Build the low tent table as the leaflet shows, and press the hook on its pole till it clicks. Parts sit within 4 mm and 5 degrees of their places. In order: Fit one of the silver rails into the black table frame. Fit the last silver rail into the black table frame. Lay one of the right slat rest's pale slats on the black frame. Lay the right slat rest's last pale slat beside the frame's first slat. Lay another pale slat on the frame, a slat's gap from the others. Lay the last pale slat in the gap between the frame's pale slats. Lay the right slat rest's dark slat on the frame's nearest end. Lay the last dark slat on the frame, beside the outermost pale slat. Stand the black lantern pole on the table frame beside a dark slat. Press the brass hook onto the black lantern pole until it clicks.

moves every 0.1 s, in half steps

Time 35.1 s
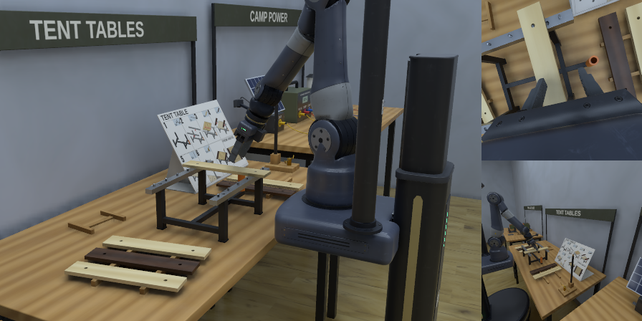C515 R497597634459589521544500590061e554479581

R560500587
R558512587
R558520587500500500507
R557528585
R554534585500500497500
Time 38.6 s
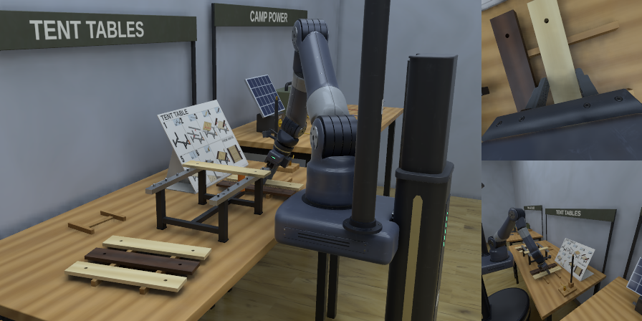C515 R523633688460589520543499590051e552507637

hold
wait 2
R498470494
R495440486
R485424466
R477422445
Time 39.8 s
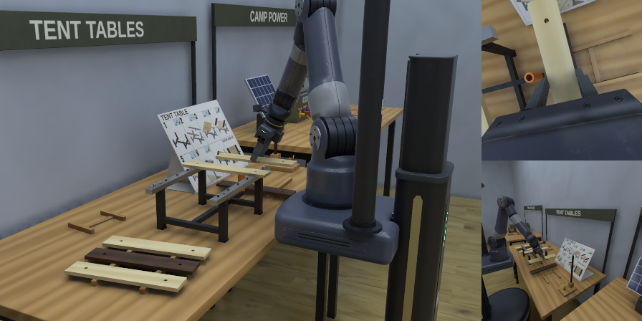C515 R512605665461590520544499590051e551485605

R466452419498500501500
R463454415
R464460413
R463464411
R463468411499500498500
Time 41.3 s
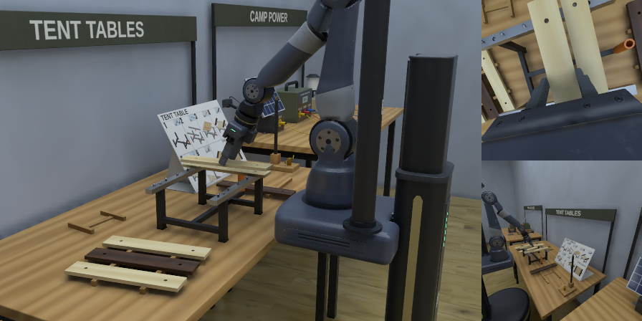C515 R488594609460590519544500590051e560478572

hold
hold
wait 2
R501500504
hold
hold
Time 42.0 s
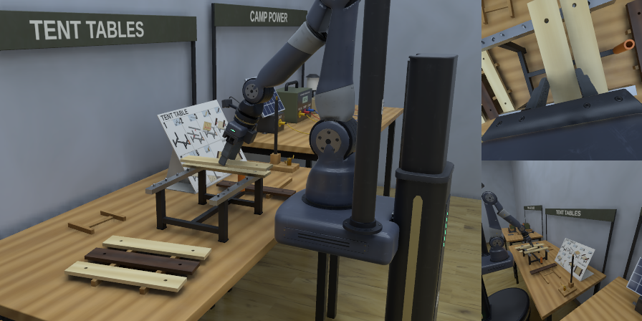C515 R488594609460590519544500590051e560478572

hold
R475516510501502502500
R454532521502502503500
R464530519
R486518508
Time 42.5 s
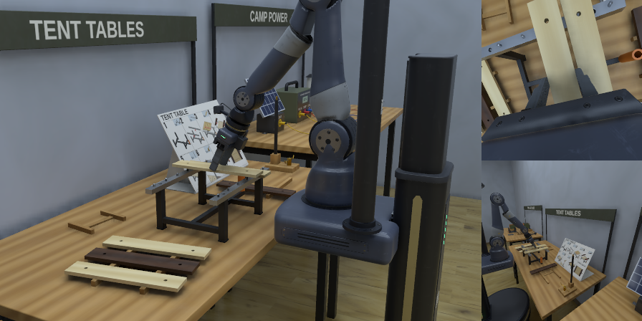C515 R481600612460589520545500590051e549479578

R500512500
R503514500
R503508500
hold
hold
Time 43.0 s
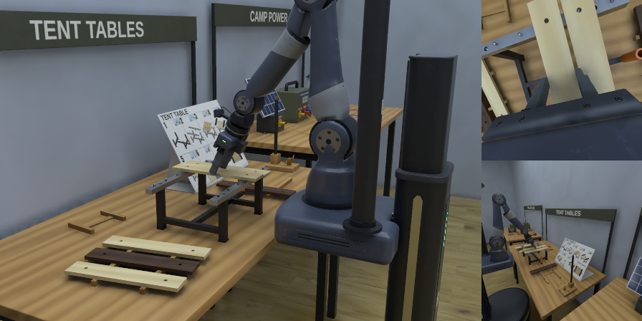C515 R481602612459589520545500590051e546480579

hold
R500500500500500500510
hold
hold
hold
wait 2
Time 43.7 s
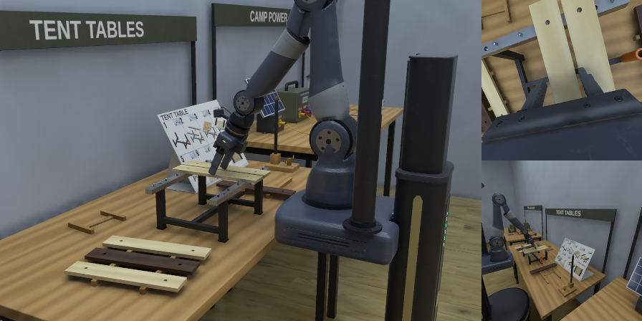C515 R481602612459589520545500590061e546480579

R505476486500498500500
R508454467
R493458439500496500500
R472478417499496498500
R458496407499494498500
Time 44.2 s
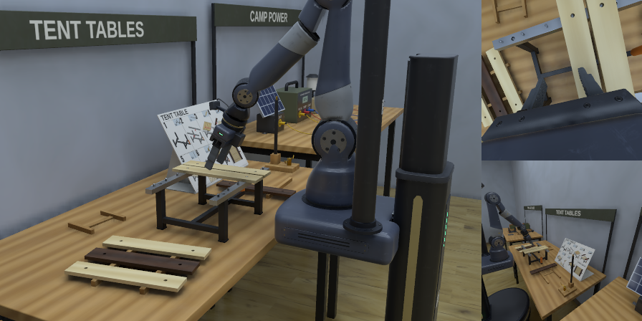C515 R478594597459589519542500591061e556478573

R455508407500494500500
R453520408500494500500
R454528410499494498507
R454538412499494498500
R452544414499494498500
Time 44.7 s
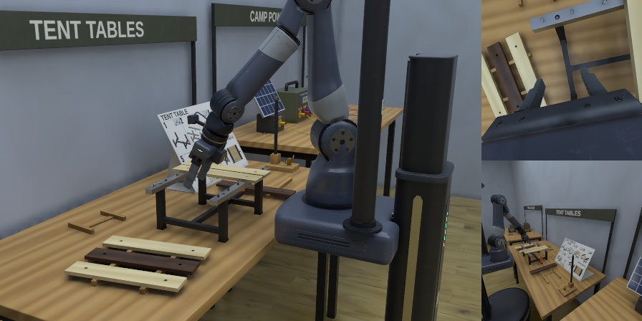C515 R465601572459590517537499593068e541480570

R452548416499494498500
R455552421497494500500
R456560426497494500500
R458564432500494500500
R461564447500494500500
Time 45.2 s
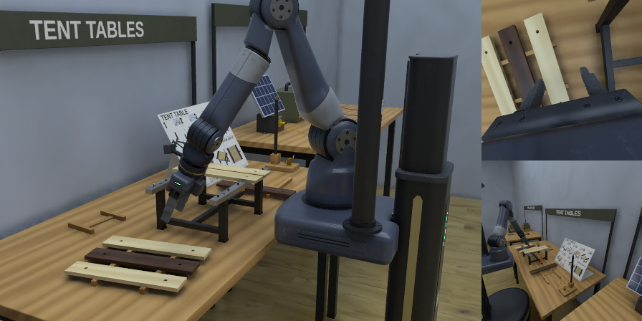C515 R453617552460590515533499595068e519490558

R469556463
R484534485
R498510497498498501500
R501498502
hold
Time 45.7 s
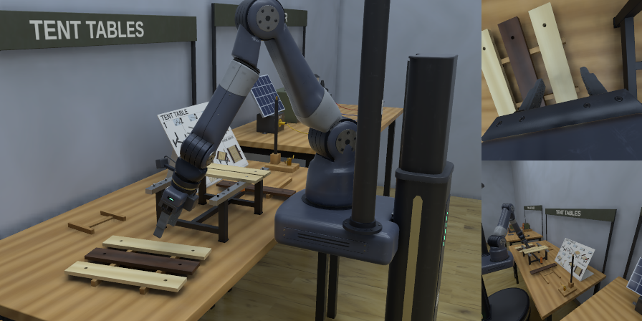C515 R449623548459590513531500595068e511496554

R498502501
R491524494498498501500
R481544491500496503500
R479550495500496503500
R482542503
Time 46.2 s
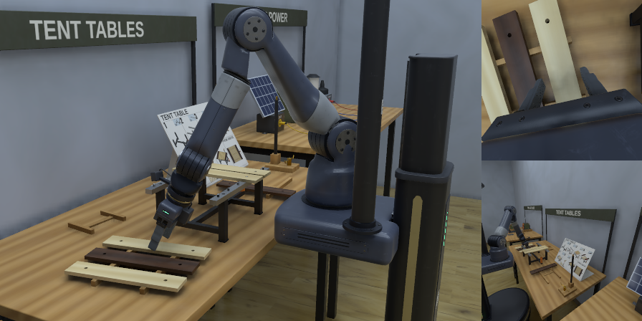C515 R445632547458590512529501596068e504502551

R489526505
R495510504
hold
hold
R503500500500500500471
hold
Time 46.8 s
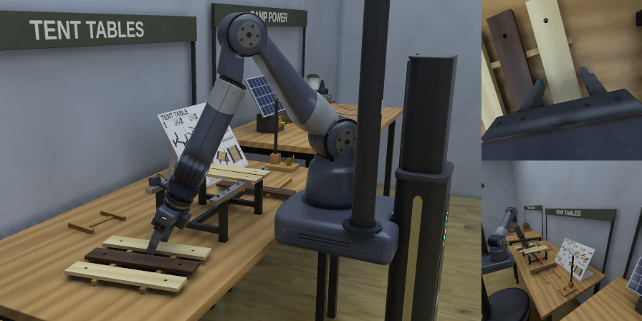C515 R444635547458590512529501596065e500505551

hold
R501498502
hold
hold
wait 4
R503496500
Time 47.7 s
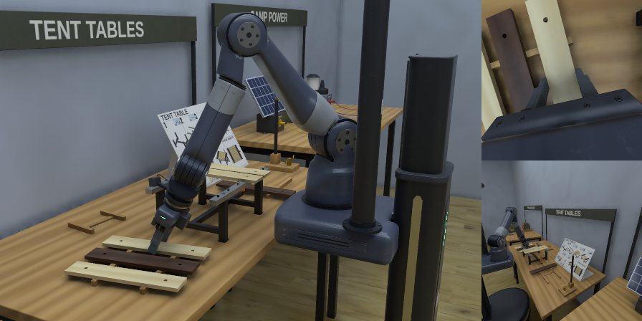C515 R444635548458590512529501596051e500505551

hold
hold
hold
R501464502
R502428503500502500500
R509402509500504500500
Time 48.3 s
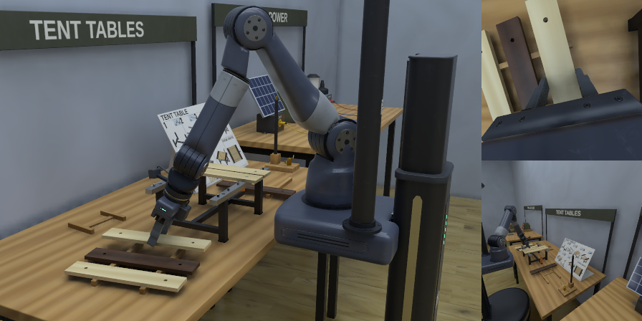C515 R444627548458590512530501596051e506499553

R515394517500506500500
R523392528500508500500
R531398537500508497500
R541408547500508497500
R549418558500508500500
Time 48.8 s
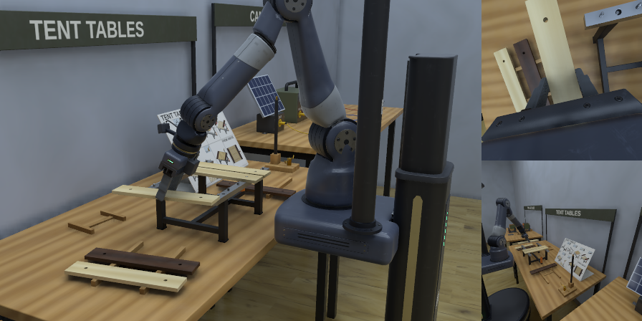C515 R452599556460590515536501593051e530484563

R556434568500508500500
R565450576502508499500
R571476582502508499500
R570500580500506500500
R559526568500506500500
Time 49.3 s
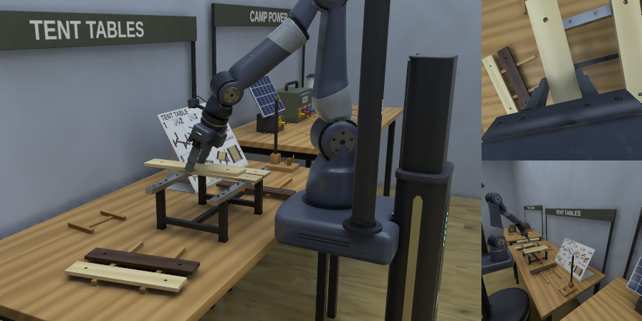C515 R469589576461590517542501591051e553478571

R544540550
R523530528500504497500
R507510510
R501500502500500500500
hold
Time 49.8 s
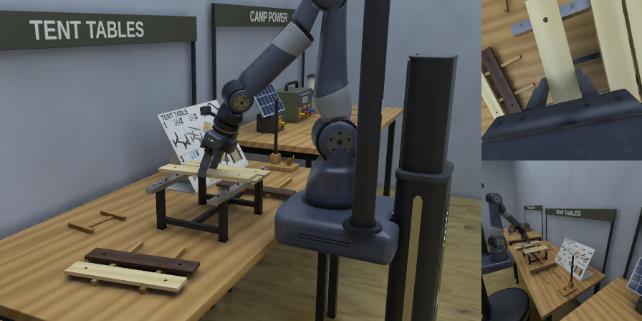C515 R475595583462591519544500590051e552479572

hold
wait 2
R500500500
hold
R498500501
hold
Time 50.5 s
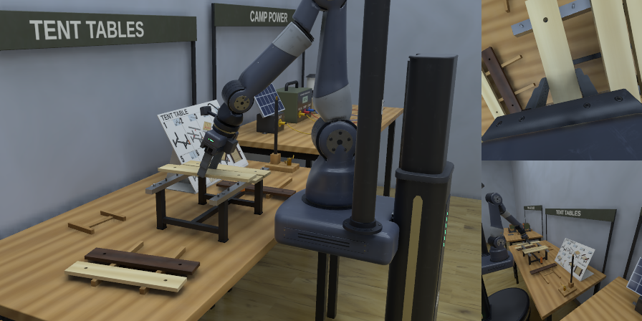C515 R474595583462591518544500590051e552479572

hold
hold
R477516512500500503500
R455532520
R465530516500500503500
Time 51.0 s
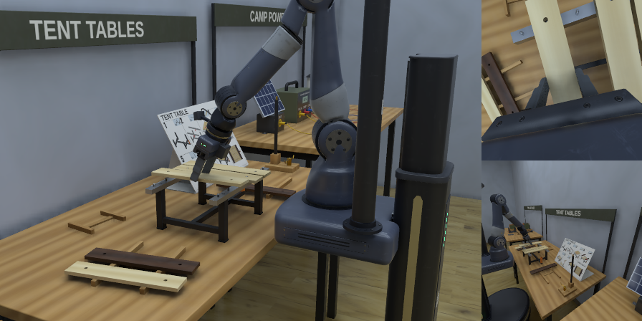C515 R468600586461590518544501590051e544480572

R487518507
R500512500
R502514499
R501514502
R501510502
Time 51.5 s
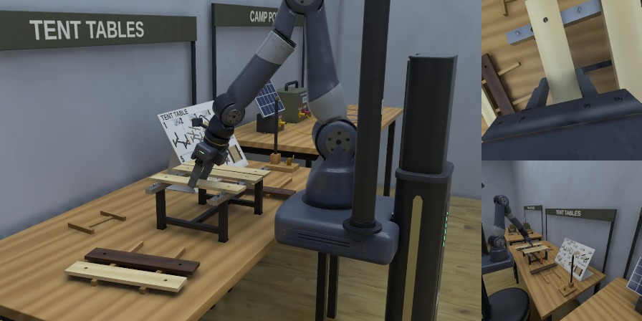C515 R468604586460590518544501590051e538481573

R501504502
hold
hold
R503500500500500500510
hold
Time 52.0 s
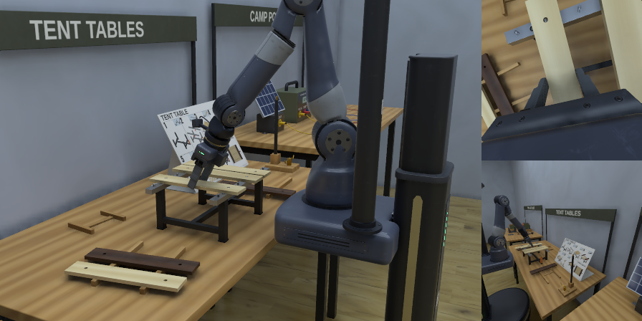C515 R468605586460590518544501590058e537481573

hold
hold
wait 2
R505476486
R509454469
R499452441500498500500
